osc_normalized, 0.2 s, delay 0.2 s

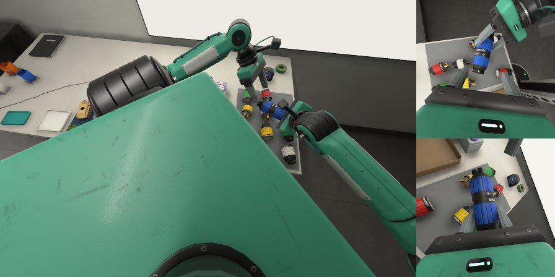R 512 198 170, 31 62 -72, 73 33 60, 49. L 459 288 238, 23 -58 -78, -89 -45 6, 78. Camera 87 53 694, 21 35 -91, 85 -52 0

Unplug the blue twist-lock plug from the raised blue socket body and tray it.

[-0.013, -0.006, 0.016, -0.009, -0.027, 0.033, 0.29, -0.001, -0.002, -0.002, 0.000, 0.000, 0.000, -0.42]
